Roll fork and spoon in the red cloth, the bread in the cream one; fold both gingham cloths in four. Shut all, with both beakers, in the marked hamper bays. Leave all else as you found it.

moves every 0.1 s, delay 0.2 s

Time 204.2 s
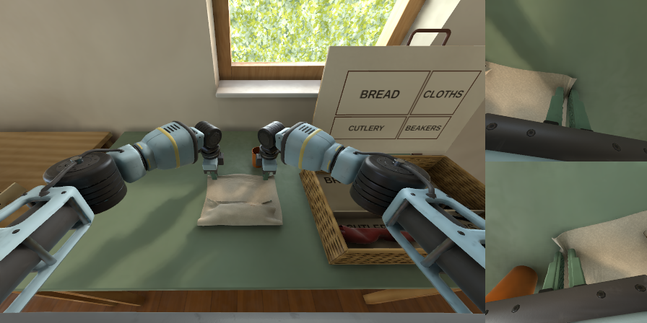C545 R524636363500600500501500400008e571568303 L473635363500600501499499600010e427567303 E500545

hold
L499504501
R501504500500500500504
L500504501500500500497
hold
R501505500500500499497 L499503501500500500505
hold
R501504500499500500500
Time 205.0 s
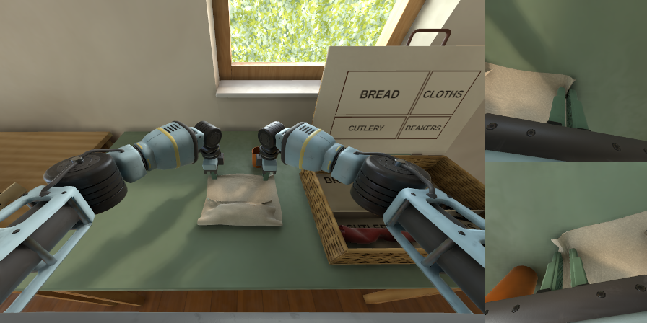C545 R524636363500600501501501400012e571568303 L473635364500600500499500600005e427567303 E500545

R501504500499501500495 L500504500500500500495
R500504500500501500495 L500504500500500500495
R500504499500500500500 L499504500500500501495
hold
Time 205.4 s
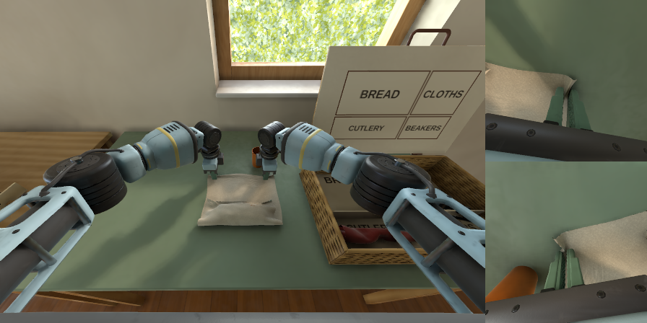C545 R524636363500600500501500400002e571568303 L473635364500600500499500600010e427567303 E500545

hold
R501505500
hold
hold
R501504500
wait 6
R501505500
hold
hold
R501504500
hold
hold
hold
hold
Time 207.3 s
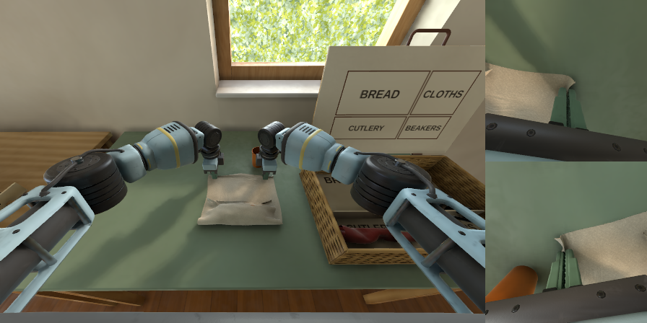C545 R524636363500600501501501400002e571569303 L473635364500600500499500600002e427567303 E500545

hold
R501505500
hold
hold
R501504500
hold
hold
hold
hold
R501505500
hold
hold
R501504500
hold
hold
hold
hold
R501505500
hold
hold
R501504500 L499505501
hold
L499504500
R501505500
hold
hold
R501504500
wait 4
R500500497 L499500498
R500495494501500499500 L499495495501499500500
R500488492502500499500 L500488491503499500500
R500482490503500500500 L500483489503500500500
R500481488503500500500 L501482487503500500500
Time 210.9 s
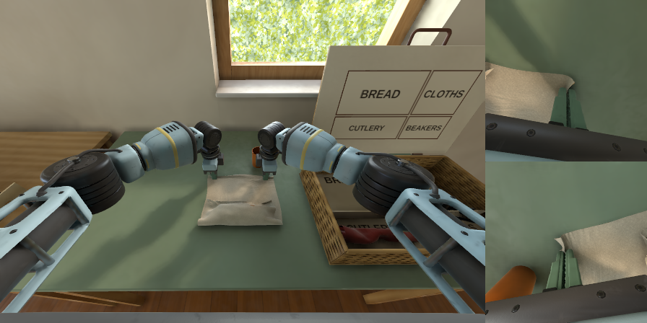C545 R523635362500600501501501400002e573568302 L473634362500600501499499600002e425567302 E500545

R500482487502500500500 L501483486502500500500
R500484486502500500500 L500484486502500500500
R500485485502500500500 L500485486502500500500
R500485485502500500500 L501485485503500500500
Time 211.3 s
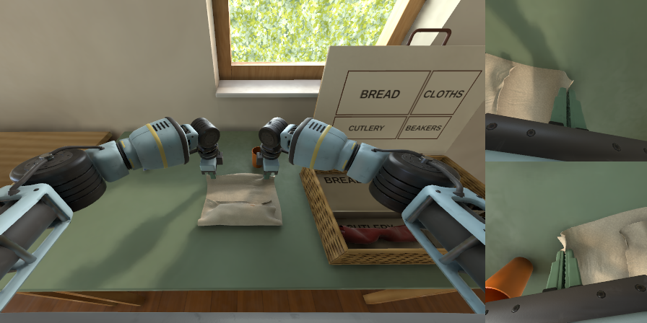C545 R523628357500600506501506400002e581565302 L473627357500600506498494600002e417563301 E500545

R500484485503500500500 L501484484503500500500
R500485485503500500500 L500484485502500500500
R501486484502500500500e512491498 L500485485502500500500e489490497
R500489483502500500500 L501489483502500500500
